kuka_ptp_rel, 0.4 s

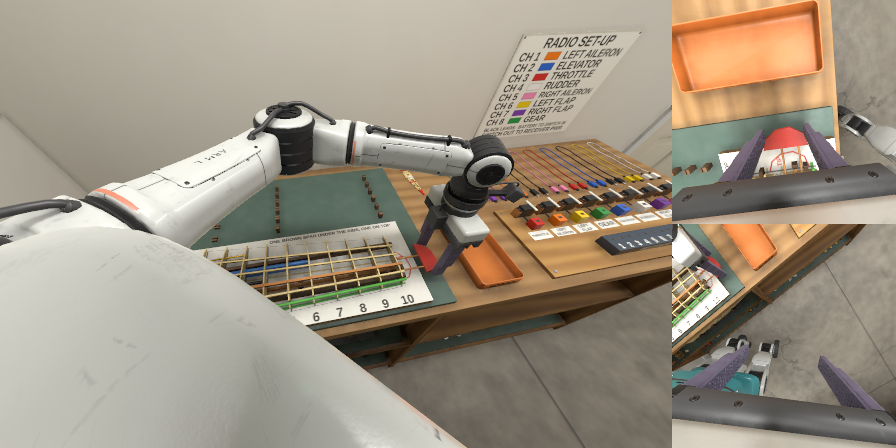R joints 132 63 -95 126 -55 104 -114, 299 -249 291, 0 1 -100, 0 -100 -1, 128. L joints 85 12 -91 76 85 -86 19, 506 26 52, 1 0 -100, -71 -70 -1, 71. Torso joints 396. Base. Head 34 49. Camera 135 44 503, 55 37 -75, 56 -83 0

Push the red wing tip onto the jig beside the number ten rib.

L: PTP_REL {A1 -0.05, A2 1.12, A3 0.03, A4 1.64, A5 -0.11, A6 -0.05, A7 0.52}
L: GRIP(65.1)
